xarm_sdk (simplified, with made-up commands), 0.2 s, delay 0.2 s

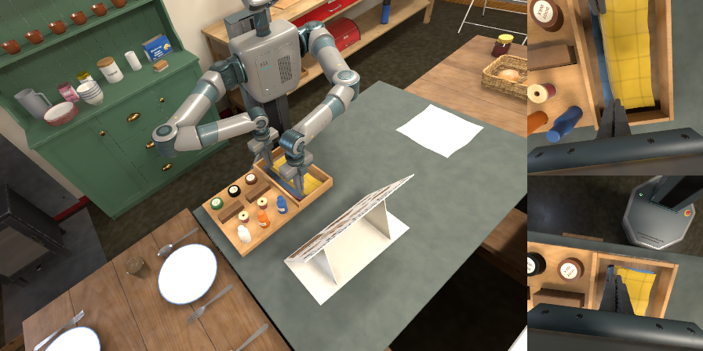R 425 -238 53, 0 0 -100, -19 98 0, 2. L 618 -199 54, 0 0 -100, -19 98 0, 2. Base. Camera 1270 -488 985, -64 16 -75, 44 88 -19
right.set_servo_cartesian([424.7, -238.4, 53.0, 180.0, 0.0, -169.2])
right.set_gripper_position(16)
left.set_servo_cartesian([617.7, -199.4, 53.9, -179.8, -0.2, -169.2])
left.set_gripper_position(16)
base.move(0.0, 0.0, 0.0)

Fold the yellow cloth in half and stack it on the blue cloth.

right.set_servo_cartesian([426.3, -247.8, 40.4, 180.0, 0.0, -169.3])
right.set_gripper_position(20)
left.set_servo_cartesian([619.7, -209.1, 41.4, -179.7, 0.0, -169.3])
left.set_gripper_position(21)
